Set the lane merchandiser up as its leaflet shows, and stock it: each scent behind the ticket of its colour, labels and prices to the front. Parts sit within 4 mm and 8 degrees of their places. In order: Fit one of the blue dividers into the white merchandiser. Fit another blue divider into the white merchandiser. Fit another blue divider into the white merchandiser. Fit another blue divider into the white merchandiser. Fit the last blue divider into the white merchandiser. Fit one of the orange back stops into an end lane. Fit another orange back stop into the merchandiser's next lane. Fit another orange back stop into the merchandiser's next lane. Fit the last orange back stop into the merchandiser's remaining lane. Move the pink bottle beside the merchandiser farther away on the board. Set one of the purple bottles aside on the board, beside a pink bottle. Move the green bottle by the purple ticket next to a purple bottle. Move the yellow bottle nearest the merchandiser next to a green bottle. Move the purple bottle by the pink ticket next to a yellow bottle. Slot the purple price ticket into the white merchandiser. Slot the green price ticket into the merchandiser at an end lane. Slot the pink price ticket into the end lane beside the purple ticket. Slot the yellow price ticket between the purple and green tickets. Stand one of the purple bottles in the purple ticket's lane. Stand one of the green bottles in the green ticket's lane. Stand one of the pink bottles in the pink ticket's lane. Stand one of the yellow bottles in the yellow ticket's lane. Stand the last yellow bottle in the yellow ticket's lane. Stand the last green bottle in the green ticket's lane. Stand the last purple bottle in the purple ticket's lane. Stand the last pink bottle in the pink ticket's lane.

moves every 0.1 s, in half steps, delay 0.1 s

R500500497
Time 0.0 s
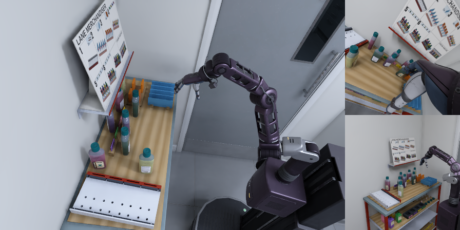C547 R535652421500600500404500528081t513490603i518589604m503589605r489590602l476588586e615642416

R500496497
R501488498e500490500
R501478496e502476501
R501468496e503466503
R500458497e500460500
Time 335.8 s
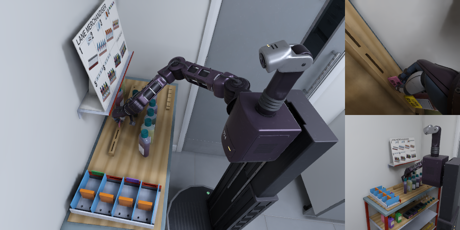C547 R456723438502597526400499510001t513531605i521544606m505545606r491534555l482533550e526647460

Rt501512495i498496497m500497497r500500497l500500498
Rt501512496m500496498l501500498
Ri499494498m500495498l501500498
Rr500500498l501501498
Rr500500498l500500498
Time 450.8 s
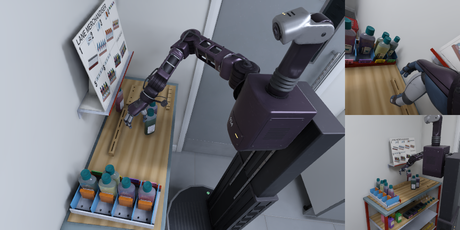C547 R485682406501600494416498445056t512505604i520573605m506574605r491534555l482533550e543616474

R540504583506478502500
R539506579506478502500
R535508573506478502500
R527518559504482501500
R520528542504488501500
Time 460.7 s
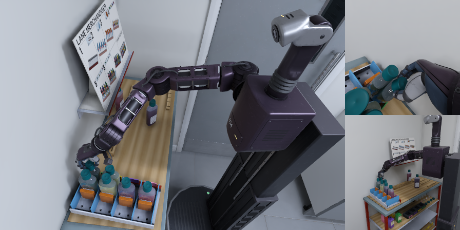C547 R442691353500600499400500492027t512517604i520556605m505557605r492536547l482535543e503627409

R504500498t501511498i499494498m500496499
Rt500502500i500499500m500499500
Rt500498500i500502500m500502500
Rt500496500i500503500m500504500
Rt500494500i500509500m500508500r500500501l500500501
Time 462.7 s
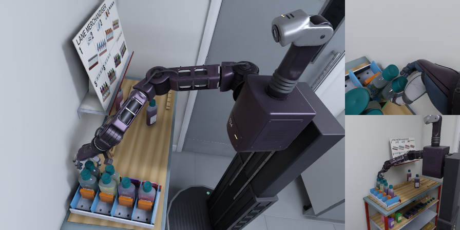C547 R443691353500600499400500492052t513507605i520572606m505571605r492534556l483532550e503627409

hold
Rt500498500i500502500m500502500
R501494498
R503488497
R504476498
R503462500
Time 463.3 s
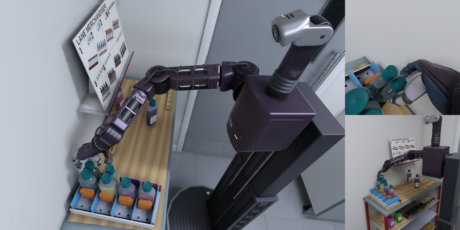C547 R443688353500600499400500492056t513505605i520573606m505573605r492534556l483532550e503626410

R512452507501498498500
R524450515500494497500
R544462529495484496500
R562484544491476495500e517482595
R575498554489472494500e527488603
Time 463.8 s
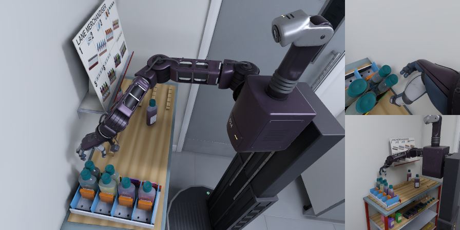C547 R451679359502600496402501481056t513505605i520573606m505573605r492534556l483532550e504620424

R581502556491470492500
R580504554491468492500
R580504551491468492500
R575502554491470492500
R568502562491472492500
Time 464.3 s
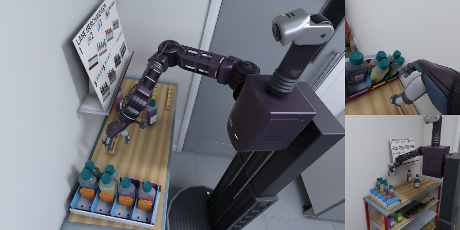C547 R471679374509599489411503455056t513505605i520573606m505573605r492534556l483532550e516619449

R560504568491474492500
R551506573492476494500
R541506578492478494500e563484562
R533504582494480495500
R525502586495482496500
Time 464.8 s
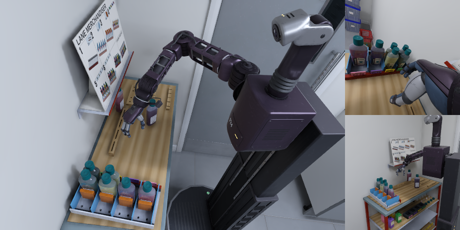C547 R484680394517597485423504437056t513505605i520573606m505573605r492534556l483532550e532616467

R524504587495484496500
R521506588495486496500
R518504591495484496500
R520506589495484496500
R521510588495484496500
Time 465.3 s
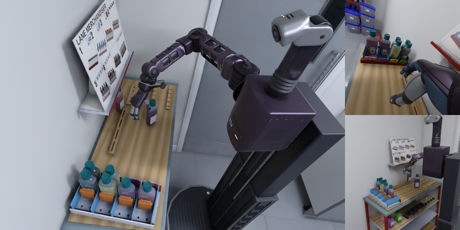C547 R489681419522596483432502426056t513505605i520573606m505573605r492534556l483532550e548617476

R521508588495484496500
R521504588495484496500
R521504585497484497500
R519506581497486497500
R516514565497488497500
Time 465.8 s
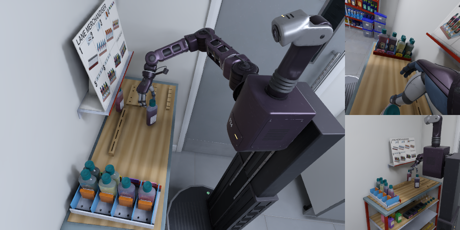C547 R495683442527595482443501418056t513505605i520573606m505573605r492534556l483532550e555618479

R514524548497490497500
R510532529
R507532511e488504495
R504530501
R505526497
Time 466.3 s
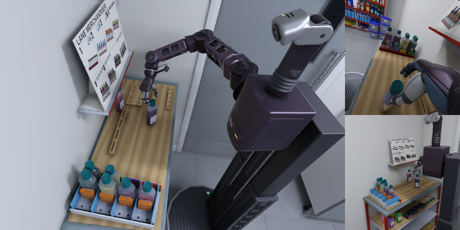C547 R497691450529594482447500415056t513505605i520573606m505573605r492534556l483532550e553619478

R504522495
R503518497
R503512497
hold
hold
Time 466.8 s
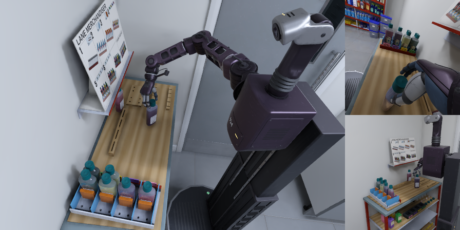C547 R498695449529594482447500415056t513505605i520573606m505573605r492534556l483532550e552621477

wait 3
R500498497500498500500
hold
hold
Rt500502500i500499500m500498500
Rt500505500i500496500m500495500
hold
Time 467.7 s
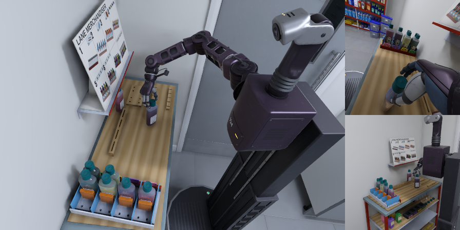C547 R498695449529594482448500415053t513506605i520572606m505572605r492534556l483532550e552621477

Rt500505500i500496500m500495500
Rt500504500i500496500m500495500
Rt500504500i500496500m500495500
Rt500504500i500495500m500495500
Rt500504500i500495500m501495500
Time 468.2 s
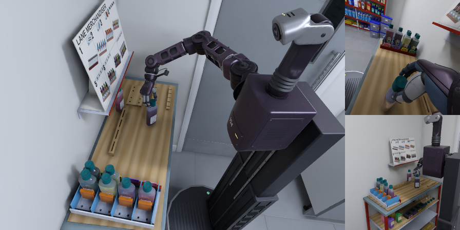C547 R498695449529594482448500415039t513513605i520566606m505564605r492534556l483532550e552621477

Rt500504500i500494500m501495500
Rt499504500i500494500m500495500
Rt499504500i500494500m500495500
Rt499500500i500494500m500500499
Rt500501500i500498500m500499500
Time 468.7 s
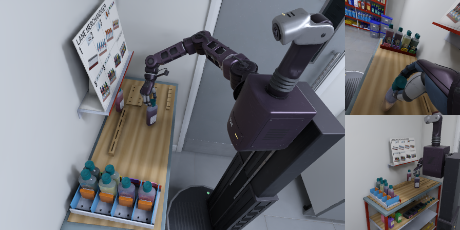C547 R498695449529594482448500415030t513516605i520558606m505559606r492534556l483532550e552621477

Rt501508499i500497499m500496499r500500499
Rt501515497i499495498m500493498r500500497l500500498
Rt501513497m500494498
hold
Rm499494498r500500498l501500498
R501496498i500494499r500500498
R501494498t501512498r500500498l501500498
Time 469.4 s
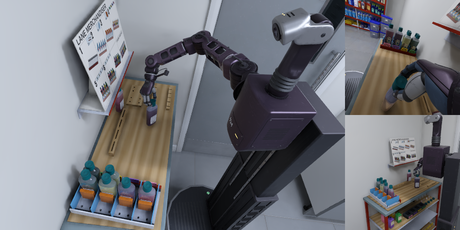C547 R498695449529594482448500415028t513517604i520558605m505559605r492534552l483532547e552621477

R500490497m500493498r500500498l500500498
R500486497t501513498r500500498
R499482492500502500500t501513497r500500498l500500498
R500476484500504500500i499493498r500501498l500501499
R497474469500506500500t501515497
